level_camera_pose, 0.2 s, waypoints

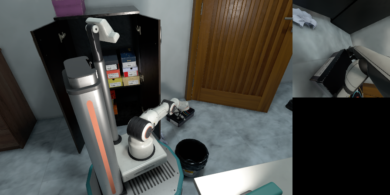R 263 1250 1459, 28 92 28, -77 4 63, 136, tips 19 -34 165, 29 170 161, 6 163 171, -18 161 166, -40 158 138. Base. Camera 1315, -3 56 83, 100 5 0
R566813615528592528423504563136t500500500i500500500m500500500r500500500l500500500 B500500500

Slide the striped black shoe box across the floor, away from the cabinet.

R574814609529592527424505565136t501510504i501486507m500485503r500498501
